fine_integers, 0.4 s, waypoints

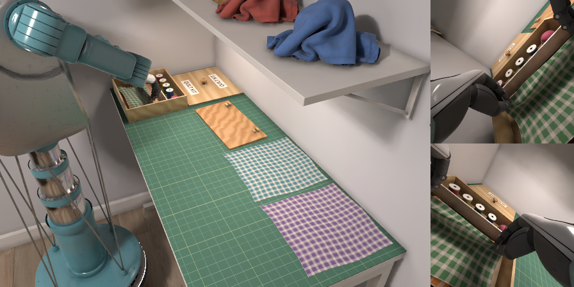R 469 42 867, 15 5 -99, 93 -35 13, 0, tips 15 41 124, 22 54 125, 4 54 124. L 540 234 868, 15 5 -99, -93 36 -13, 0, tips 16 -41 123, 21 -56 124, 4 -54 125. Base. Camera -240 -1102 1587, 55 59 -59, 71 -70 -4
46932,4238,86688,25313,17624,2406,0,1542,4058,12352,2155,5413,12492,443,5376,12369,54009,23409,86790,-16979,24578,-702,0,1617,-4098,12296,2123,-5554,12441,419,-5378,12492,0,0,0

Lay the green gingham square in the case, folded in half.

48267,3694,84427,25113,17500,2617,0,1648,5028,11992,2066,4730,12198,449,5247,12294,55340,22858,84519,-16881,24393,-1122,0,1657,-4920,11956,2071,-4961,12205,443,-5155,12300,-10,-23,0
